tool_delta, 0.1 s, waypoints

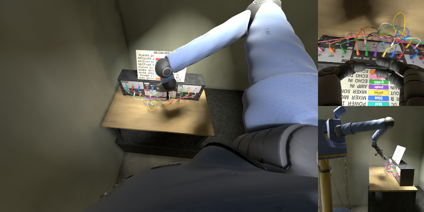R 63 589 609, 3 78 63, -100 -1 5, 21, tips 0 -22 158, 15 22 160, -15 21 160. Head -19 53. Camera 853, 1 80 60, 100 -1 0

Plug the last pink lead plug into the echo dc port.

R494542490500488499501t500500500i500500500m500500500 E501500
